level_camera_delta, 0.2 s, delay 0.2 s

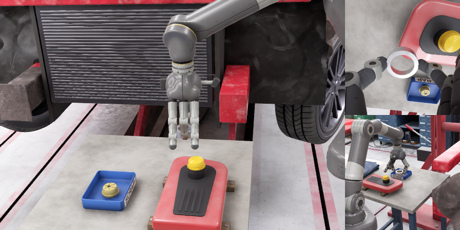R 7 600 1192, 0 100 0, -7 0 -100, 52, tips 0 -39 176, 30 106 171, 0 36 178, -30 103 173. Camera 761, -2 43 90, 100 5 0

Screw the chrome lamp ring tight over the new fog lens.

R512497446500423499485t500524493i500503498m500465488r500506496
